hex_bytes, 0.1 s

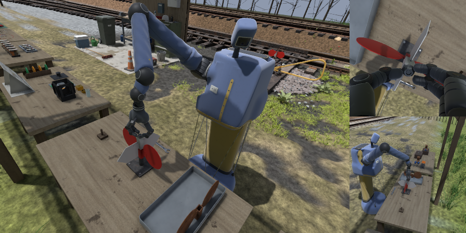R -154 689 800, 0 100 0, -95 0 33, 22, tips 0 -23 159, 15 22 160, -15 22 160. Base. Camera 945, 4 56 83, 100 -6 0

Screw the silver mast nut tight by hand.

7FA7FC8108017FF65CE4980083F8008007C27FF8007BF801800800800
